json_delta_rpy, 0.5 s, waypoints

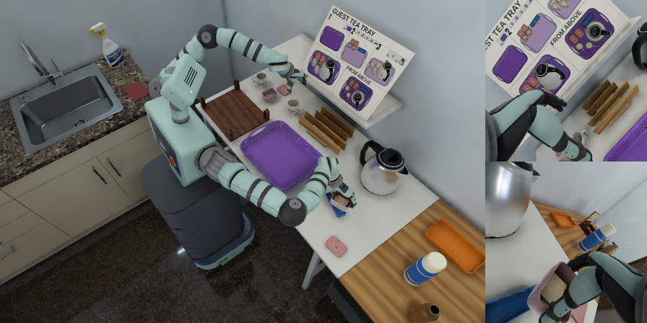R 443 -523 121, 0 0 -100, 28 -96 0, 78, tips 13 -9 103, 18 80 105, 3 81 105. L 550 -71 353, 0 0 -100, -100 0 0, 80, tips 13 7 104, 18 -86 105, 3 -85 105. Base. Camera -168 -834 1318, 26 50 -83, 82 -56 -8

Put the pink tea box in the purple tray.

{"right": {"position": {"x": 18.6, "y": 200.7, "z": 17.0}, "rotation": {"roll": 0.3, "pitch": 0.0, "yaw": 30.0}, "grip": 0.78, "thumb": {"thumb_x": 1.0, "thumb_y": 18.0, "thumb_z": 4.0}, "index": {"index_x": -0.2, "index_y": -12.0, "index_z": 0.9}, "middle": {"middle_x": 0.0, "middle_y": -7.1, "middle_z": 0.0}}, "left": {"position": {"x": 0.1, "y": -0.1, "z": 0.0}, "thumb": {"thumb_x": 0.0, "thumb_y": -0.2, "thumb_z": 0.1}, "index": {"index_x": -0.1, "index_y": -0.1, "index_z": 0.0}, "middle": {"middle_x": 0.0, "middle_y": -0.7, "middle_z": -0.1}}, "base": {"forward": 0.1, "left": 0.2, "turn_left": 0.0}}
